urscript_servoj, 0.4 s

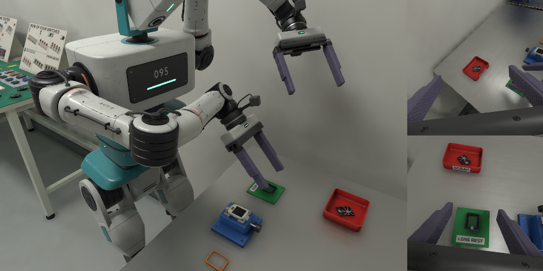R joints 87 -5 -96 105 -137 96 104, 451 112 61, 70 7 -71, 10 -99 0, 86. L joints 169 -16 138 126 -100 -68 59, 458 272 279, 66 -41 -63, -59 -80 -10, 128. Torso joints 316. Base. Camera 726 -462 556, -58 63 -52, 73 68 1
servoj([1.5256, -0.0936, -1.6835, 1.8287, -2.3944, 1.6835, 1.8188]) # right
rq_move(84) # right
servoj([2.9414, -0.2795, 2.4015, 2.1990, -1.7431, -1.1801, 1.0274]) # left
rq_move(0) # left
set_torso([0.316])
set_base([0.000, 0.000, 0.0000])

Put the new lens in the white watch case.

servoj([1.5061, -0.0936, -1.7091, 1.8223, -2.4188, 1.6624, 1.8234]) # right
rq_move(164) # right
set_base([0.000, 0.000, 0.0001])
